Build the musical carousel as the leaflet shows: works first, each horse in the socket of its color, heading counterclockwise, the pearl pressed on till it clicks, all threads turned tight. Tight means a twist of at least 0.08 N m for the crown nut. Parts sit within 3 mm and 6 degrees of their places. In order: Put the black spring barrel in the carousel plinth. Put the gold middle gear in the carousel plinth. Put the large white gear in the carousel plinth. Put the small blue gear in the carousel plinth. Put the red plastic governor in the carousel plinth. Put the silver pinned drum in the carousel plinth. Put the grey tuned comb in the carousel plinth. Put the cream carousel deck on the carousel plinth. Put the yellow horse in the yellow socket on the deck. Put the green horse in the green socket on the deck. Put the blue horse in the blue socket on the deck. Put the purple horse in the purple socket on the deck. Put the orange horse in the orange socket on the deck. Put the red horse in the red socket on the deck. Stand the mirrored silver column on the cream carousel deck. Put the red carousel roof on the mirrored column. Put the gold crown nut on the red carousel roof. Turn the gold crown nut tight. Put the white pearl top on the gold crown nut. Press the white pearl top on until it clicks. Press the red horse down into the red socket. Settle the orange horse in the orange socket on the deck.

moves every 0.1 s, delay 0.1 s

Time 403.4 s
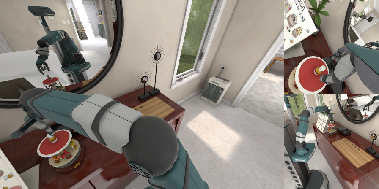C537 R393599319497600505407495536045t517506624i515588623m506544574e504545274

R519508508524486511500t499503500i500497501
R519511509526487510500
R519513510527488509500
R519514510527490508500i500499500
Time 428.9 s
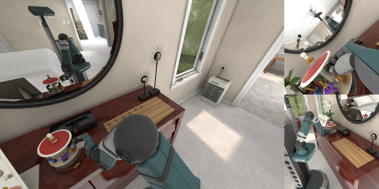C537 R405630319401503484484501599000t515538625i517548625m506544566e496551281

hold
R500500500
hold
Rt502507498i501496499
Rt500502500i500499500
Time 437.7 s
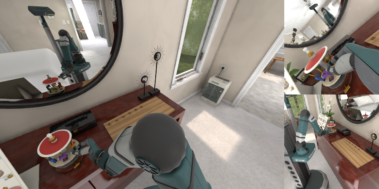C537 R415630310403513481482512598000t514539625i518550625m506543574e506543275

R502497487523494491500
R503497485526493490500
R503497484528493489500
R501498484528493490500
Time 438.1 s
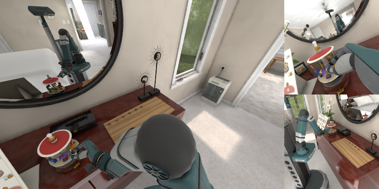C537 R416630306407530480475486596000t514539625i518550625m506543574e509542272

R500498485528493490500
R498498487528493490500
R497498487528493491500
R495498488528493491500i500503500
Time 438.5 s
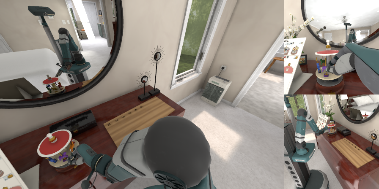C537 R417629300415551488461453579000t514539625i518550625m506543574e512540270

R493499490529493491500
R492499492529494491500
R491500493529494492500
R490500494529494492500
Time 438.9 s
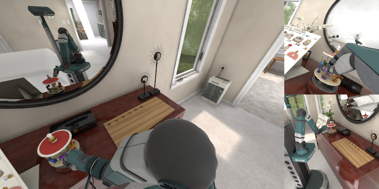C537 R414629296425565509444430544000t514539625i518550625m506543574e513539268

R489500495529494492500
R489500495529495493500
R490500495529495493500
R489501495529495493500
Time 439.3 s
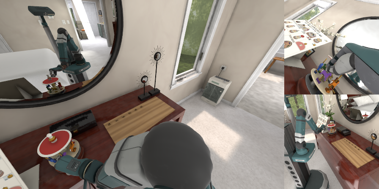C537 R410629295431565532433426506000t514539625i518550625m506543574e510540267

R490502495530495494500
R490501495530495494500
R490501495530496494500
R490502496530496495500
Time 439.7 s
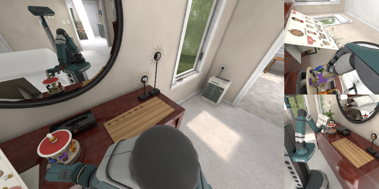C537 R405629294434552554427439469000t514539625i518550625m506543574e507542266

R490503496530496495500
R490503496530497495500
R490502497529497496500
R491503497528498496500
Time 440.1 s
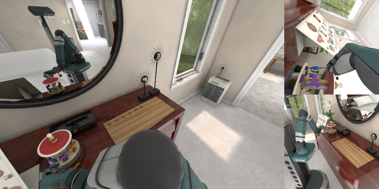C537 R401630293434528569425466442000t514539625i518550625m506543574e501544266

R492503498525498496500
R494501499518499498500
R497501499511499499500
R499500499505500499500
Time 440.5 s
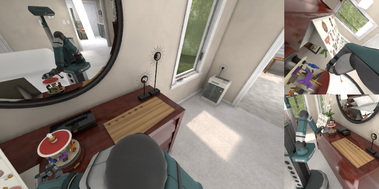C537 R397630293433505574426493433000t514539625i518550625m506543574e496547266

hold
R500500500500500500500
R500500500i500502500
hold
hold
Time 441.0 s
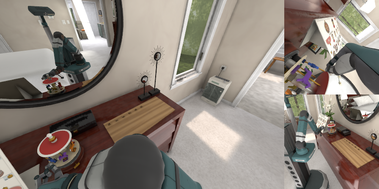C537 R397630293432502574426497432000t514539625i518550625m506543574e496548266

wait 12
R500500501
R497500504500501500500
R493500508
R491500510500502500500
R491500510
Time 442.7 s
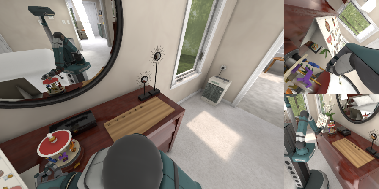C537 R395630294433503574426497433000t514539625i518550625m506543574e495548267

R492500508500501500500
R494500507500501500500
R496500506
R497500504
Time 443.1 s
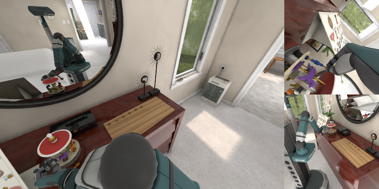C537 R392630298435502576424497435000t514539625i518550625m506543574e493550268

R497499503500501500500
R498499504
R498500504
R498500503
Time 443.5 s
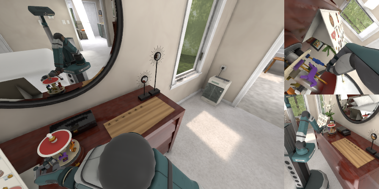C537 R391630300435502576424497435000t514539625i518550625m506543574e493550269

R498499503
R498499503i499502500
R498500504500501500500t501503499i499501500
R498500504t501504499
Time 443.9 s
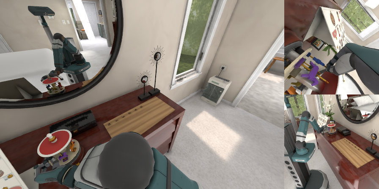C537 R390630302436503577423497436000t514539625i518550625m506543574e492551269

R498499503
R499499502i500501500
hold
Rt502505499i499500500
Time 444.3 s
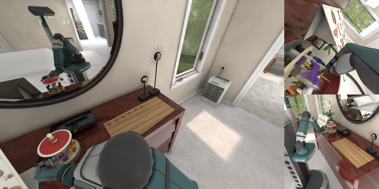C537 R389629303437502577423497437000t513539625i517550625m506543574e492551270

R502500498i500501500
R504500495t502504499
R507500492500499500500t502505499i501498500m500500499
R510500489500498500500t501503499i500501500
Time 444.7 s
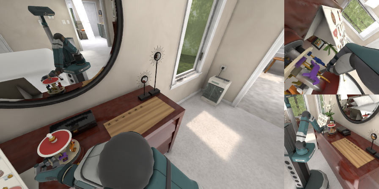C537 R390630302436503577423497436000t514540625i517550625m506543574e492551269

R512500487500498500500t501504499i500500499
R512499487500498500500t501506498i500496498m500500498
R511500488500498500500m500500497
R509500490m500500497
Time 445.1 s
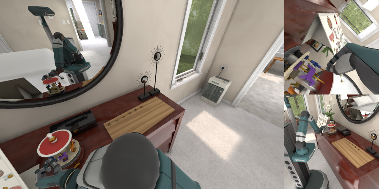C537 R394630297434503575424497435000t514541625i517552625m506543573e495549267

R505500494500499500500m500500497
Ri501496499
hold
hold
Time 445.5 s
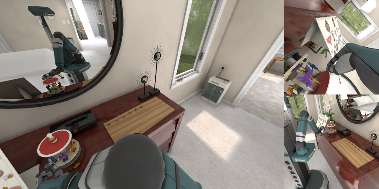C537 R397630294433503574426497433000t513542624i517552625m506544569e496548266

R505502503496501501500t501499500i500501500
R511506507491502501500t500478503i498522503m500500502
R519510513485504501500t500456501i499541501m500500505
R526514518479506501500t501452499i499548498m500500505
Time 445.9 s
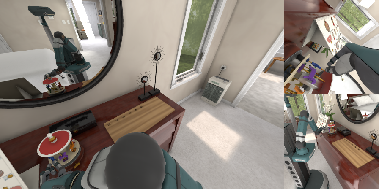C537 R400632296435509575424490435007t514532626i516563628m506543570e496548267

R531516521475507502500t501465496i500534495m500500502
R532517522474509503500i500516496m500500501
R533518524474510504500m500500501
R533518524474511505500i500503499
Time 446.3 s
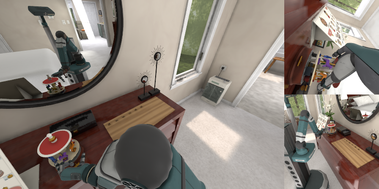C537 R414640304442535574419465453068t514490623i516601625m506543573e500546270

R532518525474511506500t501500500
R528517526476512506500
R512515532479511506500i500502499
R497512536484510505500
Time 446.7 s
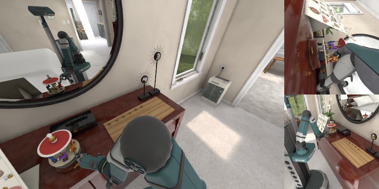C537 R426649315450557565418445484069t515489623i516602625m506543574e501547276

R490507531490507503500
R491503520495504501500
R495501510
hold
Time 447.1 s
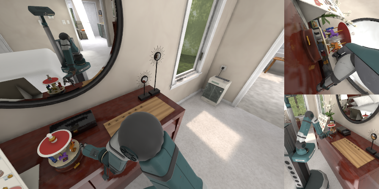C537 R423652325453564561419441499067t515489623i516600626m506543574e498550282

hold
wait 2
R499500500
R497501499
R494502498500499500500
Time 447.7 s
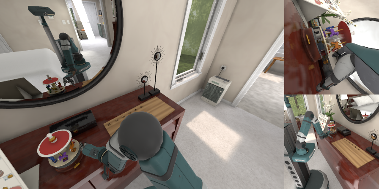C537 R422652326453564561419441499067t515489623i516600626m506543574e498550282

R491503497
R491504497500498500500
R494503496
R497502495
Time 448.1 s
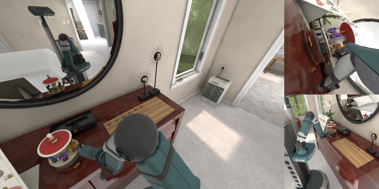C537 R419653325452564560419441498067t515489623i516600626m506543574e496552282

R500500495500499500500
R501500494500499500500i500505498
R503500491500499500500i500506498
R503500488500498500500
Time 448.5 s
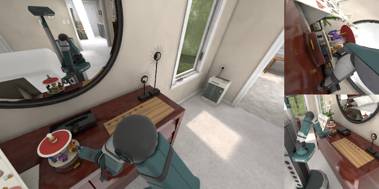C537 R418654323451564560419441497067t515489623i515600626m506543574e495552282

R502500486500497500500i500506498
R501500484500497500500i500505498
R499500484500497500500i500503499
R496500484500497500500i500501500
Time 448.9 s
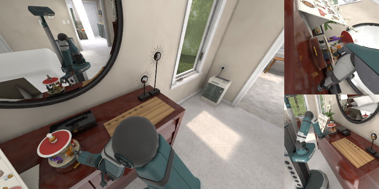C537 R419654316449564557419441493069t515489623i515604624m506543574e495551279

R494500485500496500500
R493500485500496500500i500499500
R491500487500497500500
R489500488500497500500
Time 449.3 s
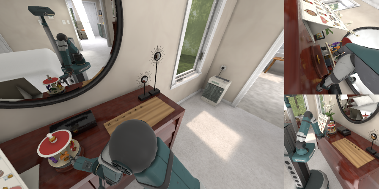C537 R417654310446564555420441489069t515489623i515604624m506543574e495551277

R487500489500497500500
R486500491500497500500
R487500492
R487499494500498500500
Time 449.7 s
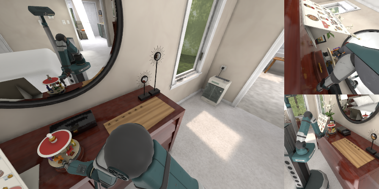C537 R412654306444564553420441486069t515489623i515604624m506543574e493552275

R490499496
R493500498
R496500498
R499500499500500500500
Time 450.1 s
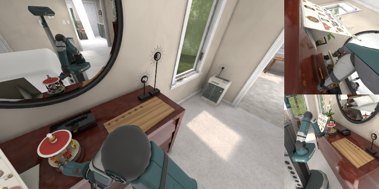C537 R407654304443564552421441484069t515489623i515604624m506543574e491553275

hold
R500500500
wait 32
R502497494500499500500t500501501i500499501
R505493488501498500500
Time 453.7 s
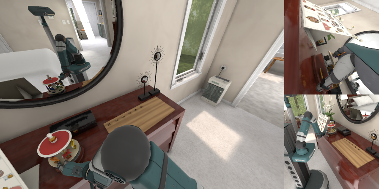C537 R407654304443564551421441484069t515489623i515604624m506543574e491553275

R512487488505497497500
R520481493511497494500
R531475503515498490500
R538471514515500486500
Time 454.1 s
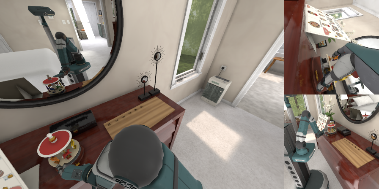C537 R412648300443562555419446476068t515490624i515603625m506543574e498547271

R539472529510504484500
R535476541505508483500
R526484551504509483500
R518492557504509484500
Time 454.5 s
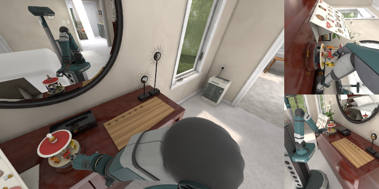C537 R428637311460563567408470474067t515491624i515603625m506543574e521537266

R510498558504507485500
R505501554504505487500
R503502542503504491500
R502501528502502494500
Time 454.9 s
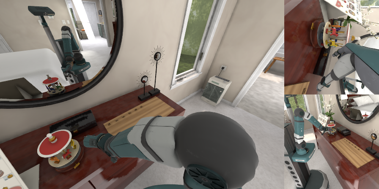C537 R434635334481565574402493482067t515491624i515603625m506543574e523537270

R502501515
hold
hold
hold
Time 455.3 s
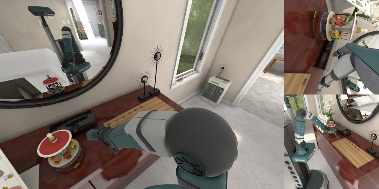C537 R435636341486564575401498484067t515491624i515603625m506543574e521538272

R500500501500500500500
hold
hold
hold
hold
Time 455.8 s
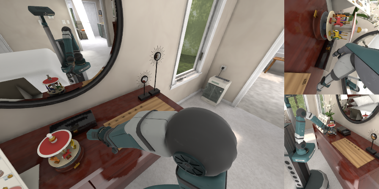C537 R435636342487564575401499484067t515491624i515603625m506543574e521538272

hold
hold
hold
hold
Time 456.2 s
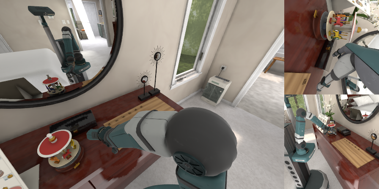C537 R435636342487564575401498484067t515491624i515603625m506543574e521538272

hold
hold
hold
hold
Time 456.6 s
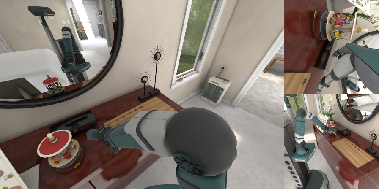C537 R435636342487564575401498484067t515491624i515603625m506543574e521538272

done
